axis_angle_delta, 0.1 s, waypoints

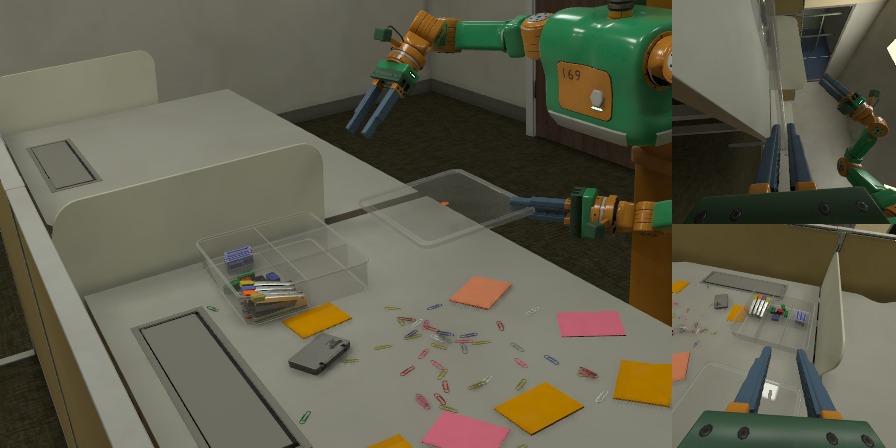R 467 -210 211, 75 14 -65, 17 -99 -1, 37. L 260 -24 60, 60 -80 1, 1 2 100, 9. Camera 1131 1105 668, -38 -84 -40, -89 45 -10

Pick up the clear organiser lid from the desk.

right position: -0.1 0.1 -0.1; rotation: 0.15 -0.30 0.94 0.4
left position: 2.5 2.8 4.9; rotation: 0.81 0.58 0.02 1.4; gripper: 0.6
